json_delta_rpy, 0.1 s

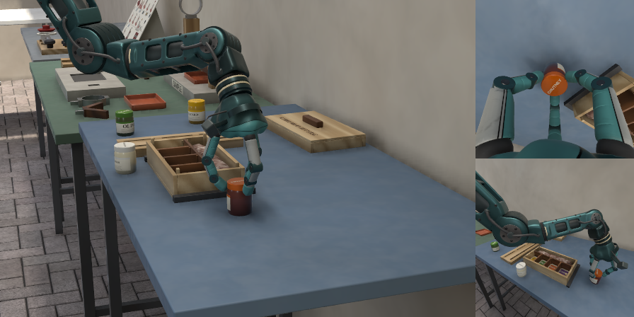R 340 -449 55, 0 0 -100, 1 100 0, 40, tips 0 -30 152, 24 14 152, -23 13 152. Base. Camera -299 -1626 491, 46 84 -28, 88 -48 -2

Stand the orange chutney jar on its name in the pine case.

{"arm": {"position": {"x": 0.1, "y": 0.0, "z": 2.7}, "grip": 0.16, "index": {"index_x": -1.2, "index_y": -0.7, "index_z": -0.3}, "middle": {"middle_x": 2.5, "middle_y": -1.3, "middle_z": -0.5}}}
